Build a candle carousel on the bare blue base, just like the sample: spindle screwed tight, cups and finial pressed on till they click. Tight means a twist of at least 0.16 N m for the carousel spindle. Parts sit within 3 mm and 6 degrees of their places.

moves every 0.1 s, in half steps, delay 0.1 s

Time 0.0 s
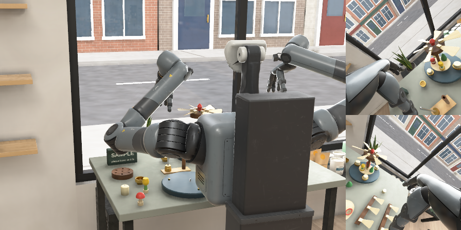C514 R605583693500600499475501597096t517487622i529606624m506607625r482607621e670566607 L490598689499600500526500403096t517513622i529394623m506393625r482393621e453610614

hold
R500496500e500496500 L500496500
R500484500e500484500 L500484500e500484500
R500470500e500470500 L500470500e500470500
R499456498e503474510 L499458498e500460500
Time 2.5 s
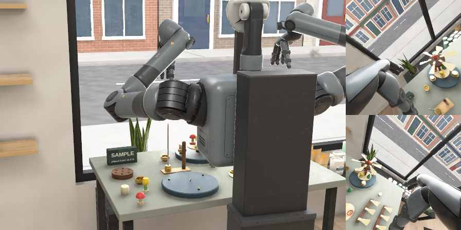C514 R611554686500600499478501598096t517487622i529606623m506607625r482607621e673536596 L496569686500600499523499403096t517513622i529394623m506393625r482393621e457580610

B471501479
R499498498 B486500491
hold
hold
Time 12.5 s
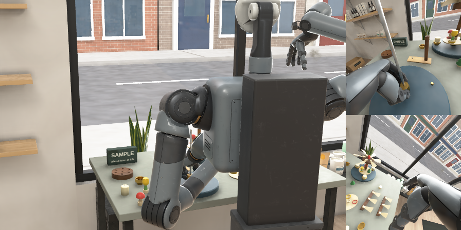C514 R618553675500600499482501598096t517487622i529606623m506607625r482607621e677535584 L515654639520591537587500451018t516473623i525439624m506438624r486457556e491636530

Lt504477492i499511496m500512494
hold
L500502500500504500500t505472490i499513495m500514493
L498502501500520500500t505467487i499516494m500517492
L497500502500540500500t505466486i499517493m500518491e444484490
L495500504500560500500
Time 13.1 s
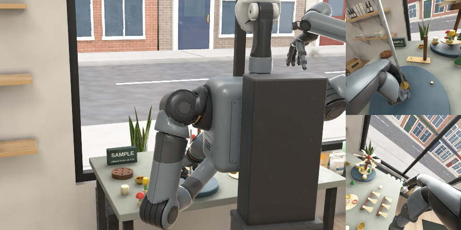C514 R619553675500600499482501598096t517487622i529606623m506607625r482607621e677536584 L515654639524591535581501442018t517473623i525439624m506438624r486457556e485635529

L495500506500576500500t505466486e391456493
L495500506500584500500e378442508
L495500506500586500500e375428525
L498500507500586500500e379416545
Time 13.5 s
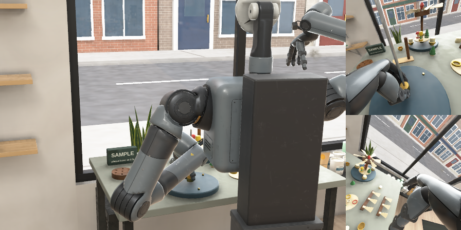C514 R618553675500600500482500598096t517487622i529606623m506607625r482607621e677535584 L515654639539591516537500407017t517473623i525439624m506438624r486457556e461623530

L499500506501582502500
L499498506502568499500
L498498504500550500500
L498498504500528500500
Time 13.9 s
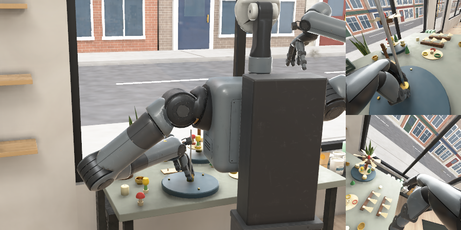C514 R618553675500600499482501598096t517487622i529606623m506607625r482607621e677535584 L515654639542590493483500401017t517473623i525439624m506438624r486457556e442606542

hold
hold
L498498501
L498498501501504502500
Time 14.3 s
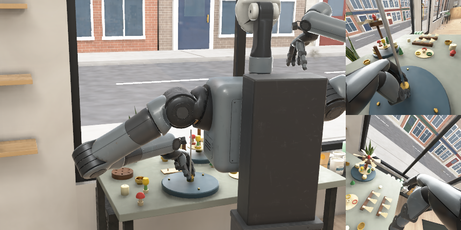C514 R619553675500600499482501598096t517487622i529606623m506607625r482607621e677535584 L514654639541590490475500403017t518473623i525439624m506438624r486457556e441605544

L501498502501522502500
L501500502500544500500
L502500503500564500500
L502500503500580500500
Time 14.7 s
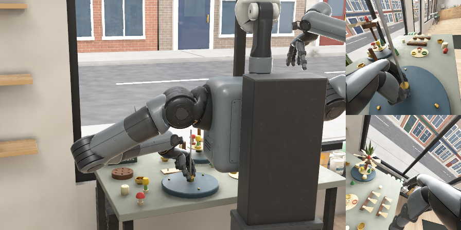C514 R618553675500600499482501598096t517487622i529606623m506607625r482607621e677535584 L514654639538591481454500411017t517472623i525439624m506438624r486457556e438598554

L502500503500590500500
L505500504500594500500t503466486m500518490
L507500502500596500500
L506500501500596500500
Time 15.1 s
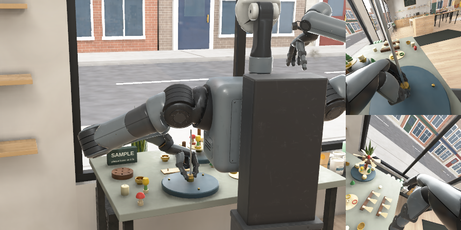C514 R618553675500600499482501598096t517487622i529606623m506607625r482607621e677535584 L515654640518591462409501458017t518472623i525439624m506438624r486457556e444599575

L507500500501596502500
L507500500501596502500
L506500498501598502500
L506502498501596502500e565476581
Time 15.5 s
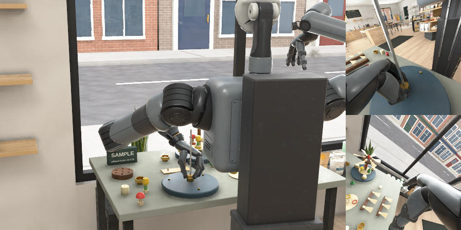C514 R618553675500600499482501598096t517487622i529606623m506607625r482607621e677535584 L515654639489591460404501528017t517472623i525439624m506438624r486457556e458599595

L506502498500582503500e549456571
L504502499500564503500e535450556
L503502500500538500500
L501500502500514500500
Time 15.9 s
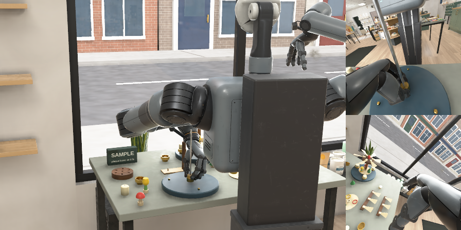C514 R618553675500600499482501598096t517487622i529606623m506607625r482607621e677536584 L515654639469591471433500574017t517472623i525439624m506438624r486457556e465591606

hold
hold
L500502500t502471489i499514495m500516492e497488502
L497502500501494502500t500487497i500506498m500507497e492482503
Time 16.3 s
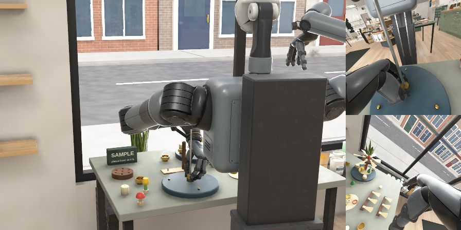C514 R618553675500600499482501598096t517487622i529606623m506607625r482607621e677536584 L515654639469591472435501576017t517472623i525439624m506438624r486457556e465590607

L496502501500470500500t500501500i500499500m500499500e475482491
Re499498498 L494502502500442500500i500499500m500499500
L494502502500418500500t501501500i500498500m500498500
L493502500499402498500t501502500i500498500m500498500
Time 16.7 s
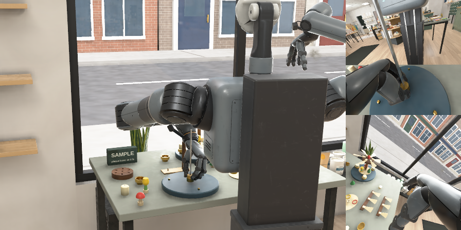C514 R619553675500600499482501598096t517487622i529606623m506607625r482607621e677535584 L515654639478591465415500553021t517474623i525437624m506436624r486457556e457588601

L492500499499396498500t501504500i500496500m500495500r500500501
L492500499500394500500t500505500i501493500m500493500r500501505
L494500499500392500500t499502500m500494500r500503506
L493500498499396498500m500497500r500502507
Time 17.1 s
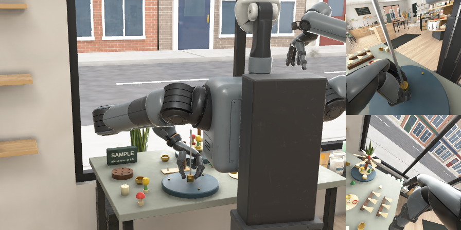C514 R618553675500600499482501598096t517487622i529606623m506607625r482607621e677535584 L514654639508591459402499479032t517479623i526431624m506430624r487458559e441586581

L495500496500408497500r500501505
L496500495502418499500r500500504
L498500497500426500500
L499500496500434497500
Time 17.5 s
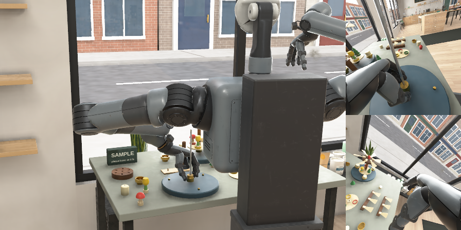C514 R618553675500600499482501598096t517487622i529606623m506607625r482607621e677535584 L514654639531591473436499423033t517478623i526429624m506428624r487460566e434579565

L502500493500442497500e496532435
L505498494500444497500e507570424
L502500493502438499500e522594417
L499502496500426500500
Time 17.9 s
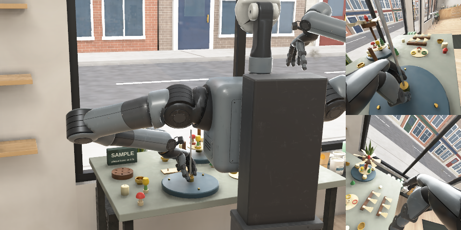C514 R618553675500600499482501598096t517487622i529606623m506607625r482607621e677536584 L515654639541591489475500403033t517478623i526429624m506428624r487460566e435591550

L498502497500416500500
L498500497501404502500
L499500496501396502500
L502500496501392502500e627620485
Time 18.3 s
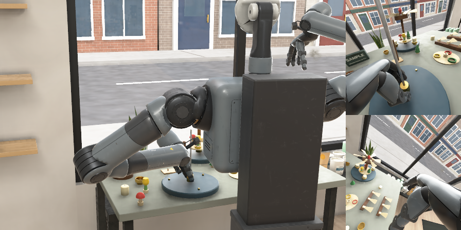C514 R618553675500600499482501598096t517487622i529606623m506607625r482607621e677536584 L514654639539591515538499407033t517478623i526429624m506428624r487460566e453618536

L505500496501392502500
L505500496500392500500
L505500496500394500500e645564550
L506500498498412501500e628540548
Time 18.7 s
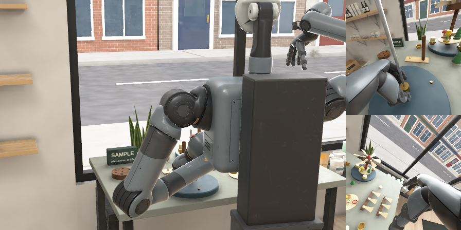C514 R618553675500600499482501598096t517487622i529606623m506607625r482607621e676535583 L514654639517590539592499462033t517478623i526429624m506428624r487460566e482636542

Re502506503 L506500498498436501500e610524532
L503500498498464501500
hold
hold
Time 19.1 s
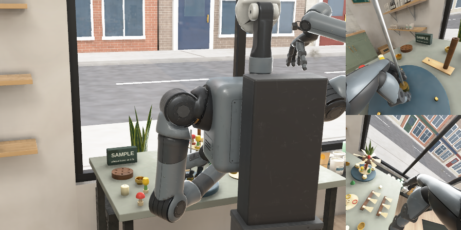C514 R619553675500600499482501598096t517487622i529606623m506607625r482607621e677536584 L515654639500591542600500500033t517478623i526429624m506428624r487460566e497639547

L497500500500498500500
hold
Lt500499500i500501500m500502500
L500500500500502500500t500496500i500504500m500505500
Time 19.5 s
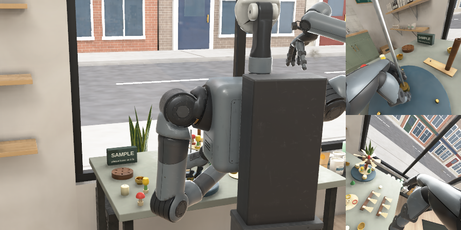C514 R618553675500600499482501598096t517487622i529606623m506607625r482607621e677536584 L514654639499591542600500501033t517478623i526429624m506428624r487460566e497639547

hold
L499500498500504500500t500496500i500504500m500505500
L499500498500504500500t500502500i500504500m500505500
L497500500500508500500i500504500m500505500
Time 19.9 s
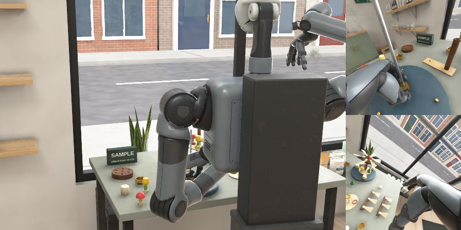C514 R618553675500600499482501598096t517487622i529606623m506607625r482607621e677536584 L515654639500591542600500499026t517476623i525433624m506434624r487460566e496639546

L497500500500516500500i500504500m500505500
L498498501500532500500i500504500m500499500
L497500500500550500500i500504500m500499500
L496500501503572500500i500504500
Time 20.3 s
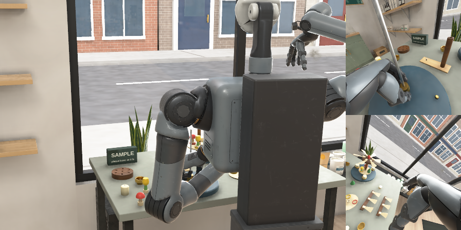C514 R618553675500600499482501598096t517487622i529606623m506607625r482607621e677536584 L514654639508591541598500481024t517478623i525438625m506437625r487460566e488637542

L494498502503592500500t500499500i500501500e373450453
L495498504500602500500t501486498i500506498m500506498r500500499
L495498504500604500500t503472492i499513495m500513494r500500497e361410480
L498498504502604499500t504462485i499518492m500517491
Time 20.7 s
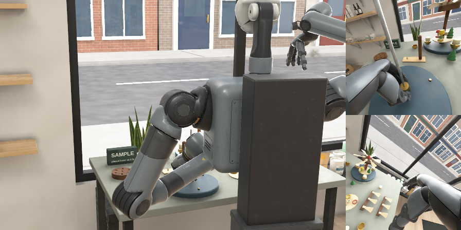C514 R618553675500600499482500598096t517487622i529606623m506607625r482607621e677536584 L514654639531591527564500423020t517476623i525439625m506438624r487460566e460624534

L500498503502604499500t504464486i498519492m500516492r500500497
L501498504500594497500t504464485i498521491m500518492r500500497
L501498504499584498500t504466486
L501498502500576500500r500500497
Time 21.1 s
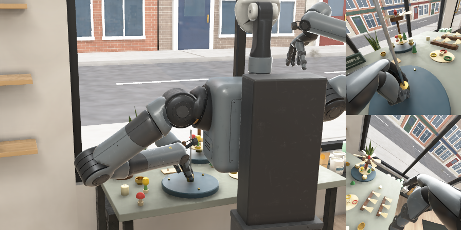C514 R618553675500600499482501598096t517487622i529606623m506607625r482607621e677535584 L515655639542591499496500400018t516473623i525439625m506438624r487460562e438599546

L501498502500570500500
L500500503500564500500t506466486r500499497
L500500503500566500500
L500500503500574500500
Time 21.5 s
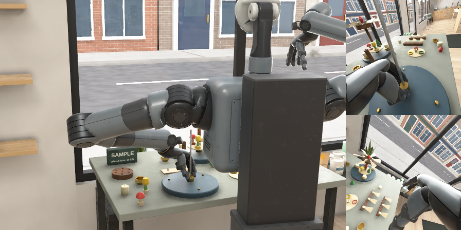C514 R619553675500600499482501598096t517487622i529606623m506607625r482607621e677535584 L514655639535591478447500415017t516473623i525439625m506438624r487459558e434584562

L502500503500586500500r500499499
L504500502500594500500
L506500501500600500500
L504500499498604501500e566522606
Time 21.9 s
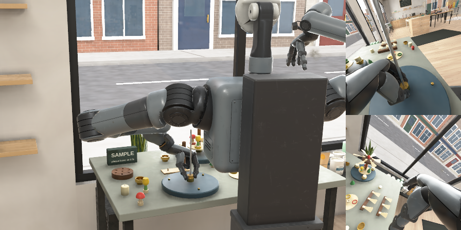C514 R618553675500600499482501598096t517487622i529606623m506607625r482607621e677535584 L515654639516591462407501464017t516472623i525439625m506438625r487458557e442590580

L506500498498606501500
L505500496498604501500
L505500496500602500500
L502500496501590502500t505467486r500499499e565494561
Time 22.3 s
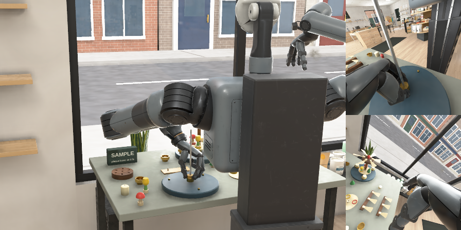C514 R619553675500600499482501598096t517487622i529606623m506607625r482607621e677535584 L515654639484591461409501540017t516472623i525439625m506438625r487458557e459592600

L502500496501570502500t505468488i498520492m500518491e548484546
Re500500500 L500502497500542500500t505466486i498521491m500519490
L499502498500518500500t505470489i498519493m500517492
Lt504475492i499516494m500514494
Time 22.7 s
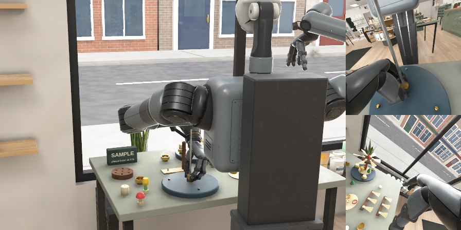C514 R619553675500600499482501598096t517487622i529606623m506607625r482607621e677535584 L515654639469591472435501576017t517473623i525440625m506438624r486457556e465590606

Lt504471490i499518493m500516493
L500500500500500500500t505467487i498520491m500518491
hold
hold
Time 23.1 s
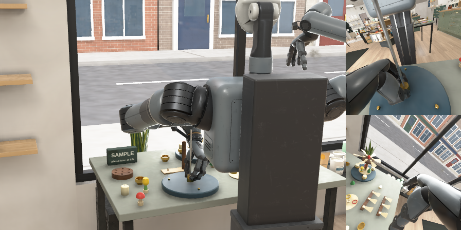C514 R618553675500600499482501598096t517487622i529606623m506607625r482607621e677535584 L515654639468591473436501577017t517473623i525440625m506439625r486457556e466590607

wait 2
L497500500t502482495i499510496m500509496
L496502501500494500500t500499500i500501500m500501500e494486502
L496502501500470500500t500501500i500499500m500499500e478478494
L494500502500442500500t500502500i500499500m500499500
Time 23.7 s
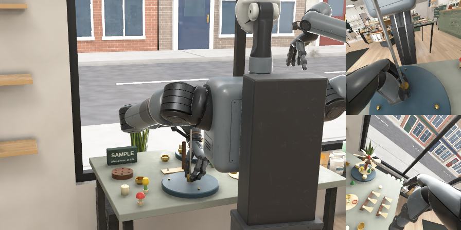C514 R619553675500600499482501598096t517487622i529606623m506607625r482607621e676535583 L515654639469591471433500574020t516474623i525439625m506438625r486457556e464588606

L492500503500416500500i500498500m500498500
L492500503499400498500t501502500i500498500m500498500
L491500502499394498500t501506500i501490499m500492499r500501504
L493500500500394500500t500503500m500492499r500501505
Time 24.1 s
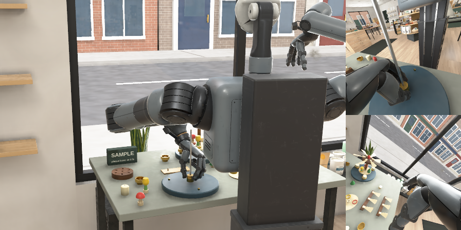C514 R618553675500600499482501598096t517487622i529606623m506607625r482607621e676535583 L514654639492591459402500519025t517476623i525436625m506434625r486457556e449588592

L494498499500392500500t500501500i501494500m500493499r500501505
L495498496500394497500m500499500r500501505
L495500496500406497500t500499500r500501505
L495500496502420499500i500501500r500501504
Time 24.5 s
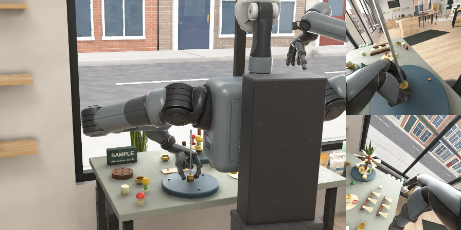C514 R618553675500600499482501598096t517487622i529606623m506607625r482607621e676535584 L514655639522591465416499445035t517479623i526428625m506427624r487459563e436582572

L498500497502428499500m500501500
L502498496500434497500r500500501
L504498495500442497500r500500501
L504498495500444497500e505562428
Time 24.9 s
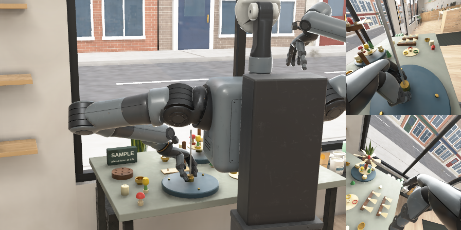C514 R619553675500600499482501598096t517487622i529606623m506607625r482607621e676535583 L514655639537591480454499411033t517478623i526429625m506428624r487460566e433580560

L504500495502440499500
L499500496502428499500
L499500496502418499500
L499500496502406499500
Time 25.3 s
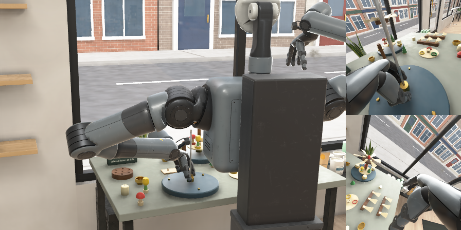C514 R618553675500600499482501598096t517487622i529606623m506607625r482607621e677535583 L514655639542591500501499400033t517478623i526429625m506428624r487460567e440602543

L500500497501396502500
L502498496501392502500e626624484
L505500496500392500500
L508500497500392500500
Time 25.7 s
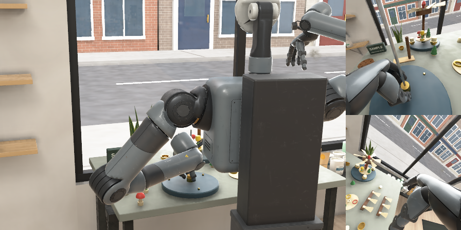C514 R618553675500600499482501598096t517487622i529606623m506607625r482607621e676535583 L514654639530591529569500428033t517478623i526429625m506428624r487460567e465628537

L508500497500394500500e646568552
L508500497500412500500t500499500e635544545
L507500500498434501500e616526529
L504500499498460501500
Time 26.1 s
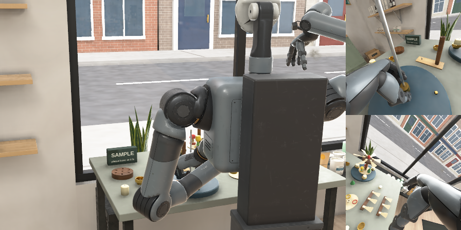C514 R619553675500600499482501598096t517487622i529606623m506607625r482607621e677535584 L514654639505591542599500489033t517478623i526429625m506428624r487460567e494638545

hold
hold
hold
Lt500499500i500502500m500501500
